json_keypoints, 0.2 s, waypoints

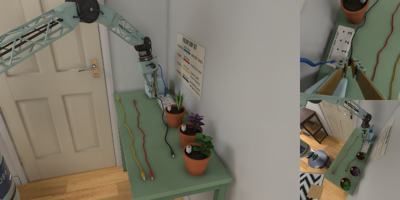R 894 580 98, 18 -14 -97, -97 -17 -15, 13. Camera 572 -754 776, 19 86 -47, 97 -22 -3
{"arm": {"points": [872.2, 596.3, 214.6, 909.7, 582.4, 100.3, 877.7, 576.6, 95.2]}}

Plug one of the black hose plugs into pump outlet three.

{"arm": {"points": [862.5, 602.7, 223.4, 911.5, 568.4, 118.9, 893.1, 561.9, 114.3]}}
